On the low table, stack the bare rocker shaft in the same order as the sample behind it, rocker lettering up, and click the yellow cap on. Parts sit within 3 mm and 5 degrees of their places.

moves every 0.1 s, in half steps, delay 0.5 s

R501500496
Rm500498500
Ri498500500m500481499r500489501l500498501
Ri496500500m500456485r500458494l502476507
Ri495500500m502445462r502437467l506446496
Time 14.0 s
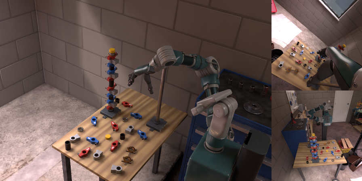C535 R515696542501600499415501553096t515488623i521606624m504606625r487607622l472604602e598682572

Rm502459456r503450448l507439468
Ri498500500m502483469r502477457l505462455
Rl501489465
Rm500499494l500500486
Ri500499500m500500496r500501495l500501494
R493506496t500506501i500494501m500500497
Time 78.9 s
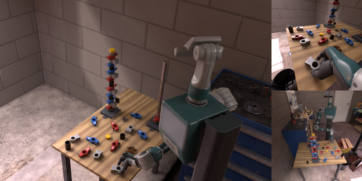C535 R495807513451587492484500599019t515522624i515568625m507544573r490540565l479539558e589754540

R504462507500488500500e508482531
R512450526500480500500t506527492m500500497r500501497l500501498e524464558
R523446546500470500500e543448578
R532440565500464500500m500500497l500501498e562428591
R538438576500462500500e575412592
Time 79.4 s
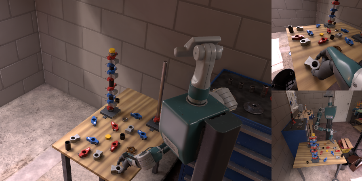C535 R495805513451587491482500598017t513524624i519568626m507544568r490540560l479540554e589753541

R537432578500462500500m500501498r500501499e577398585
R534428573500462500500e573390574
R528418565500462500500e564384563
R522412558500462500500t506527491r499501499l500501499e554380552
R516404548499464502500e542376542
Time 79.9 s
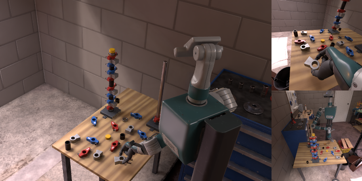C535 R501792524455587480460500592017t515523624i519568626m507544564r490541557l478541552e602738561

R514398539499468502500
R518394534500472500500
R521394530501478498500
R528398528500486500500e540394496
R534400526500492500500
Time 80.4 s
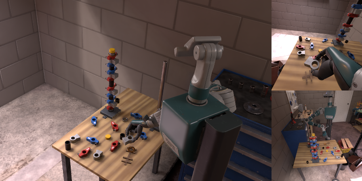C535 R509771543464587466431500572018t516523624i519568626m507545563r490542556l478542551e617707577

R540404527
R543408526
R545410525
R545412525e565464459
R538426521e553476465
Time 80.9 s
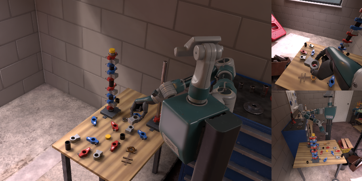C535 R516744552471587459418499557018t518524624i519568626m507545563r489542556l478542551e629679578

R529444514501498498500
R514470508
R504490501t505527492r500501500
hold
hold
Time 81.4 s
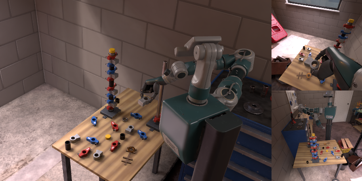C535 R528719559471586459418499557018t518524624i519568626m507545563r489542556l478542551e645667569

hold
hold
Rt501527491
hold
hold
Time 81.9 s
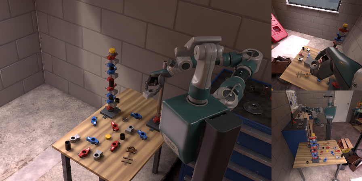C535 R531714561472587459417500556018t520523624i519568626m507545563r490543556l478542551e647666567

B502497503
B506491513
B512481528
B518472542
B523464553
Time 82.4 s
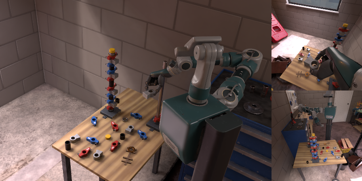C535 R531714561472587459417500556018t520523624i518568626m507545563r490543556l478542551e647666567

B527459561
B530457566
Rt500527492 B530457567
B529459564
R498498493500500500500 B526462558
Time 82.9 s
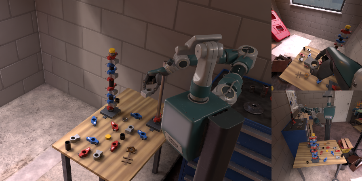C535 R527714566476587457412500548018t520523624i518568626m507545563r490543556l478542551e641667587

R502498492 B521468548
B515476537
B509485523
hold
hold
